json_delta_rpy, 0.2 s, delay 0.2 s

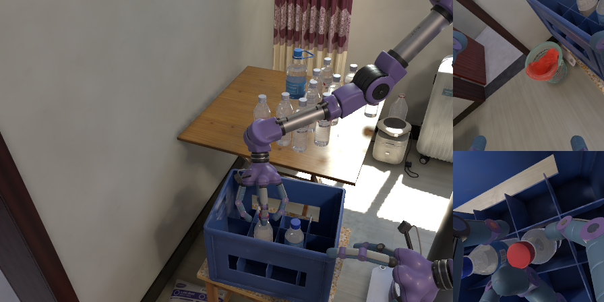R 714 -163 698, 15 49 -86, -22 -83 -51, 2, tips 0 -47 179, 42 0 178, 0 -26 113, -43 0 178. L 638 238 836, 66 -52 -54, -60 -80 2, 195, tips 0 110 179, 110 0 179, 0 -110 179, -110 0 179. Camera 1063 704 1674, -21 -77 -60, -95 30 -5

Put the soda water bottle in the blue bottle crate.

{"right": {"position": {"x": -1.1, "y": -8.9, "z": 18.5}, "rotation": {"roll": -4.2, "pitch": -1.5, "yaw": 8.2}}}
